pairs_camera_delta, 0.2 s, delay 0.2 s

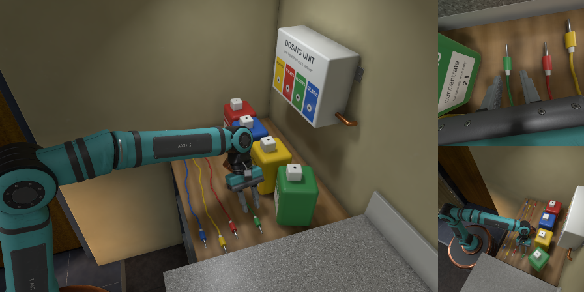R 102 194 947, 23 95 21, -91 28 -30, 32. Camera 1630, -2 -79 -61

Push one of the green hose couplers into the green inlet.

position x=+10 y=+27 z=+20 rotation rx=+0.5 ry=+1.6 rz=-0.8
